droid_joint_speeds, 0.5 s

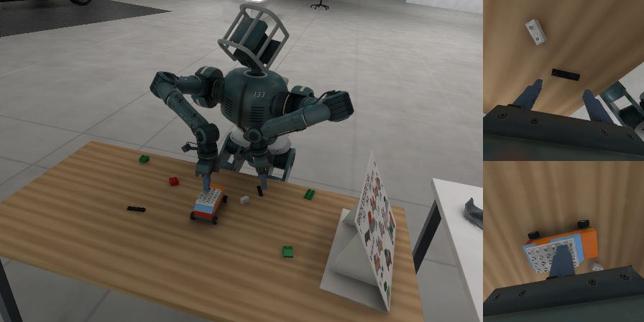R joints 107 3 -112 77 113 -74 145, 476 34 93, 0 1 -100, -98 -21 0, 0. L joints 122 34 -129 135 -77 68 29, 277 169 58, -10 17 -98, -85 -53 0, 79. Torso joints 232. Base. Camera 1407 548 828, -80 -33 -50, -42 90 7

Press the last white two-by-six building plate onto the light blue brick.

[-0.02, -0.01, -0.01, -0.02, 0.00, -0.01, -0.03, 1.00, 0.00, 0.00, 0.00, 0.00, 0.01, 0.00, -0.01, 0.28, -0.002, 0.000, 0.000, 0.000]
